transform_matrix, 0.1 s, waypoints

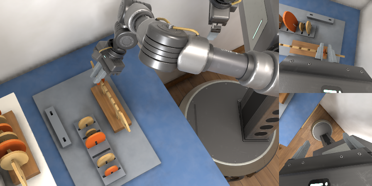R 274 61 388, 1 -23 -97, -9 -97 23, 110. L 630 128 148, 51 29 -81, 49 -87 0, 14. Base. Camera 495 737 1277, -1 -44 -90, -100 0 1
right matrix: 0.996 -0.093 0.010 0.274 -0.088 -0.969 -0.233 0.061 0.031 0.231 -0.973 0.388; gripper: 0.110
left matrix: 0.712 0.486 0.506 0.630 0.394 -0.874 0.285 0.128 0.581 -0.004 -0.814 0.148; gripper: 0.014
base: 0.000 0.000 0.000

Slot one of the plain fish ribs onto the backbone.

right matrix: 0.996 -0.093 0.009 0.275 -0.088 -0.968 -0.233 0.061 0.031 0.231 -0.972 0.388
left matrix: 0.714 0.484 0.506 0.630 0.398 -0.875 0.276 0.139 0.576 0.004 -0.817 0.152; gripper: 0.020
